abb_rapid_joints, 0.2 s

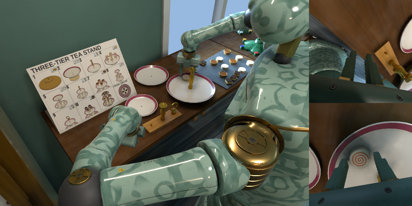R joints 104 61 -115 100 113 -83 139, 480 -357 66, -1 0 -100, -97 -23 1, 51. L joints 99 52 -110 120 96 -57 104, 442 142 85, 14 -39 -91, 31 -85 42, 18. Torso joints 294. Base. Camera 87 555 752, 41 -62 -67, -84 -55 0
T_ROB_R: MoveAbsJ [104.2,61.0,-114.8,99.9,113.0,-83.0,138.7], vmax, fine, tool0;
T_ROB_R: g_MoveTo 50.8;
T_ROB_L: MoveAbsJ [99.5,52.0,-109.9,120.1,95.8,-56.5,104.5], vmax, fine, tool0;
T_ROB_L: g_MoveTo 18.3;
Set_torso [293.7];
Set_base [0.0,0.0,0.0];

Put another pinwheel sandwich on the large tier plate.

T_ROB_R: MoveAbsJ [106.2,63.9,-114.4,101.8,114.5,-85.7,137.3], vmax, fine, tool0;
T_ROB_L: MoveAbsJ [99.5,51.9,-109.9,120.1,95.7,-56.5,104.6], vmax, fine, tool0;
